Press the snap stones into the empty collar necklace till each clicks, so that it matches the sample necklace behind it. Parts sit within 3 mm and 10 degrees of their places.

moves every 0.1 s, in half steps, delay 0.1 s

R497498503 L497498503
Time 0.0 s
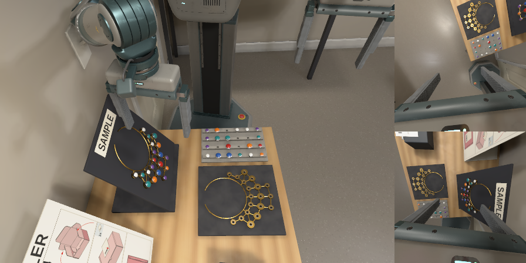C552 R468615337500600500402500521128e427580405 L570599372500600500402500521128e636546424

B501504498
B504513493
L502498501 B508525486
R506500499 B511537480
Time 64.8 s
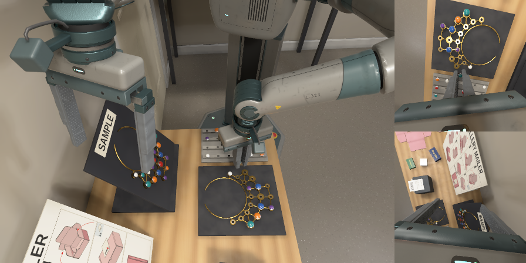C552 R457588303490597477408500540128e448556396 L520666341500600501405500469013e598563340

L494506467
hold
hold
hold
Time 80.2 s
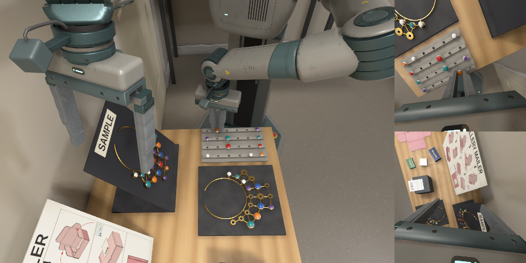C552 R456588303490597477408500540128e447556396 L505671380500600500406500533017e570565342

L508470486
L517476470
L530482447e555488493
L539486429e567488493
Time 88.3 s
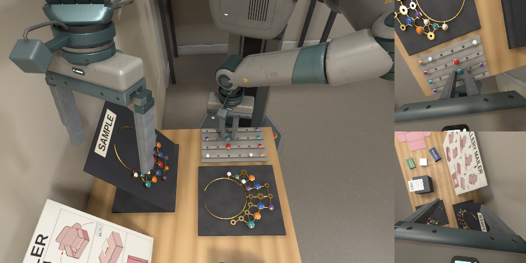C552 R456588303490597477408500540128e447555396 L513671372500600500402500520025e581564340

L500498503500500500476
hold
hold
hold
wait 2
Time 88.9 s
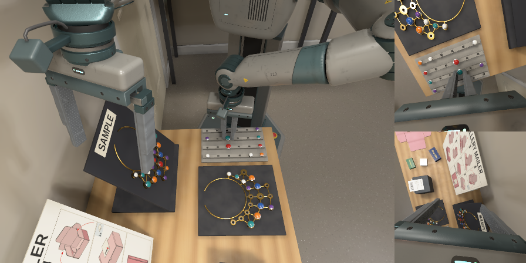C552 R456588303490597477408500540128e447555396 L513671372500600500402500520017e582564340

L500486503
L501472498
L508466478
L516470454
L526482420
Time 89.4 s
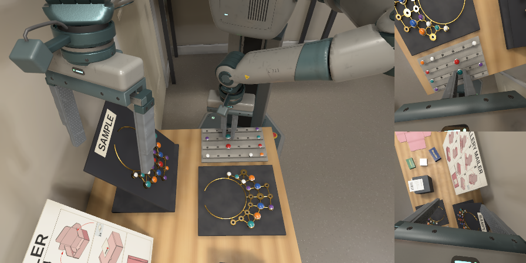C552 R456588303490597477408500540128e447555396 L514668371500600500402500521017e583562341

L533492395
L540500380e565508499
L538504382e557510500
L531508407
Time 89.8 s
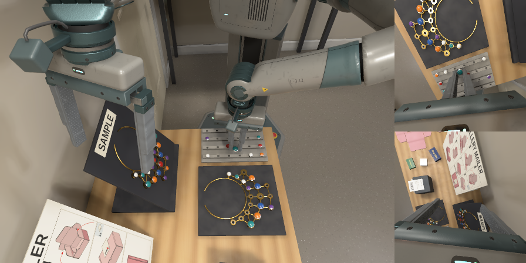C552 R457588303490597477408500540128e447556396 L519666355500600501402500520017e594562340

L520510437
L509510469
hold
L500500500
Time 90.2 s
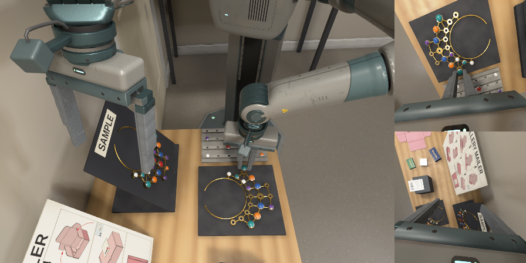C552 R457588303490597477408500540128e447556396 L523668341500600500402500520017e600564340

hold
hold
L500506503
L499516502
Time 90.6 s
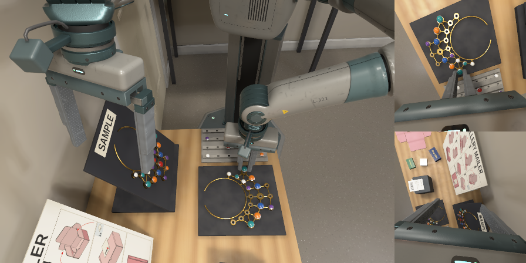C552 R457588303490597477408500540128e447556396 L523668341500600500402500520017e600564340

L499522502
L499520502
L500512503
hold
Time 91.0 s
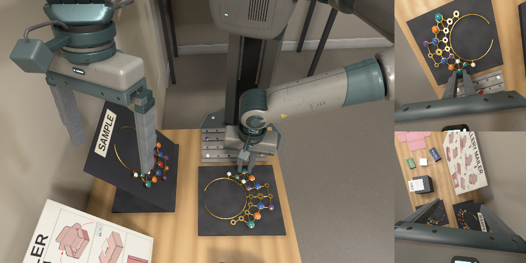C552 R457588303490597477408500540128e447555396 L523671341500600500402500520017e600566340

L500504503
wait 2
L500512503
L500518503
L500520503
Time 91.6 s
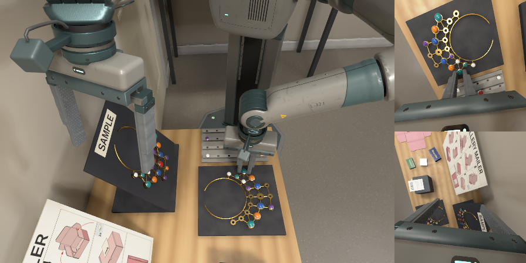C552 R457588303490597477408500540128e448556396 L523671341500600500402500520017e600566340

L500516503
L500508503
L500500503
hold
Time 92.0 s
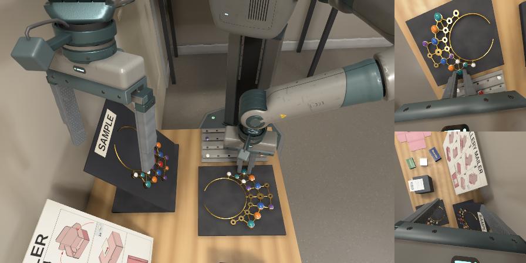C552 R457588303490597477408500540128e448556396 L523672341500600500402500521017e600567340

hold
hold
hold
hold
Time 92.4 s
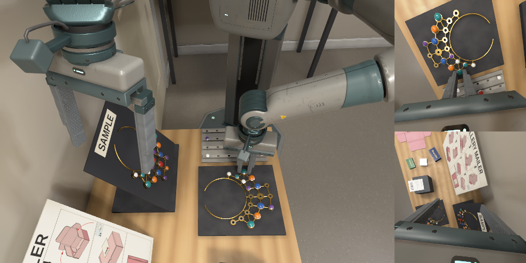C552 R457588303490597477408500540128e448556396 L523672341500600500402500521017e600567340

L500500503500500500510
L500500503500500500505
L500496503
L500486503
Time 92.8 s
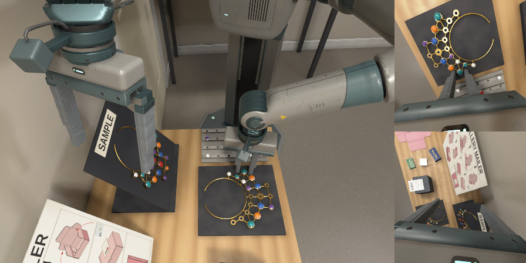C552 R457588303490597477408500540128e447556396 L523672341500600500402500521022e600567340

L498474506500502500500
L492470519500508500500e490480502
L482470535500516500500
L472478557500522500500
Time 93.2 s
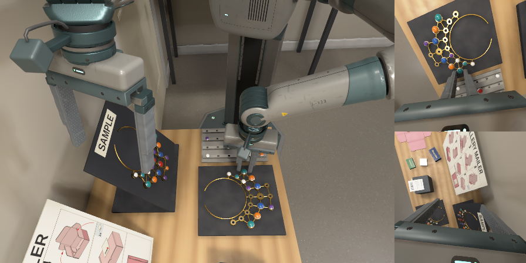C552 R457588303490597477408500540128e447556396 L523669342500600500402500522022e600565340

L464488576500524500503
L459496585500524500500
L459500585500524500500
L470506569500520500500
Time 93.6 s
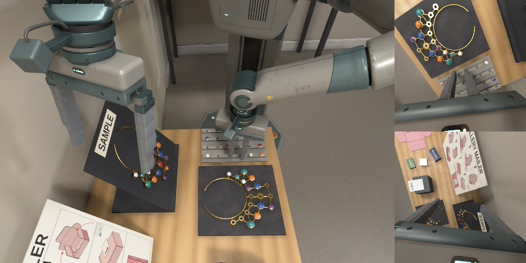C552 R457588303490597477408500540128e447556396 L518666353500600500406500535025e594562340

L480510548500516500500
L489510527
hold
L499500504
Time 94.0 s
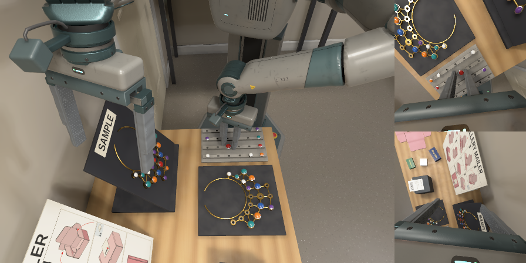C552 R456588303490597477408500540128e447556396 L513668362500600500411500545025e586564340

hold
hold
L500508503e496504499
L500518503e490508500
L500518503e494512498
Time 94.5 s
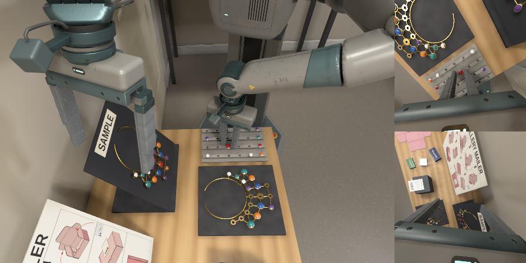C552 R457588303490597477408500540128e447555396 L513668362500600500411500545025e586564340

hold
hold
hold
L499500502500502500476
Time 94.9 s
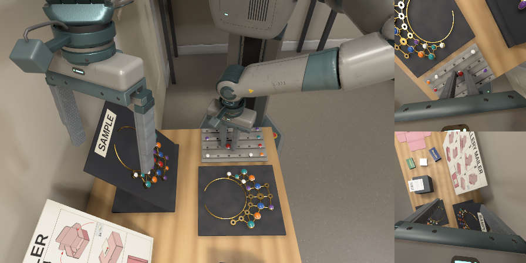C552 R457588303490597477408500540128e447555396 L513671362500600500411500545025e586565340

hold
hold
hold
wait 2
L500486500
